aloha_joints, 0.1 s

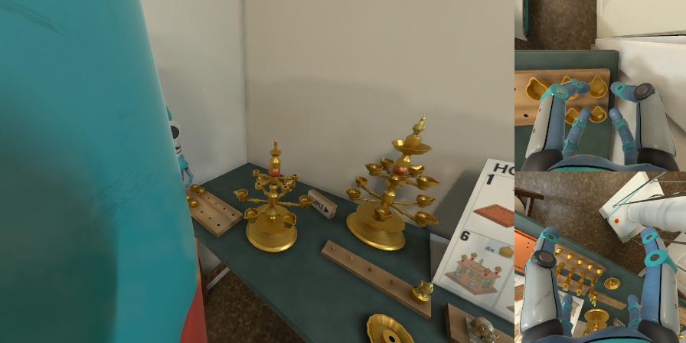R joints 64 47 -69 137 76 -94 6, 276 -150 251, 0 0 -100, -8 100 0, 126, tips 0 -73 123, 72 0 123, 0 72 123, -72 0 123. L joints 20 100 -91 89 105 -21 -38, 138 696 70, -4 11 -99, -90 42 8, 42, tips 0 28 124, 28 0 123, 0 -27 123, -28 0 123. Torso joints 555. Base. Head 60 28. Camera 121 79 417, 44 76 -47, 87 -50 0
[0.355, 1.748, -1.591, 1.552, 1.838, -0.374, -0.658, 0.33, 0.000, 0.028, 0.124, 0.028, 0.000, 0.123, 0.000, -0.027, 0.123, -0.028, 0.000, 0.123, 1.120, 0.818, -1.209, 2.392, 1.319, -1.644, 0.101, 1.00, 0.000, -0.073, 0.123, 0.072, 0.000, 0.123, 0.000, 0.072, 0.123, -0.072, 0.000, 0.123, 0.555, 0.000, 0.000, 0.000, 1.048, 0.492]

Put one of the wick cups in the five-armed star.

[0.355, 1.744, -1.592, 1.551, 1.831, -0.372, -0.652, 0.33, 0.000, 0.028, 0.124, 0.028, 0.000, 0.123, 0.000, -0.027, 0.123, -0.028, 0.000, 0.123, 1.120, 0.818, -1.209, 2.392, 1.319, -1.644, 0.101, 1.00, 0.000, -0.073, 0.123, 0.072, 0.000, 0.123, 0.000, 0.072, 0.123, -0.072, 0.000, 0.123, 0.555, 0.000, 0.000, 0.000, 1.048, 0.493]
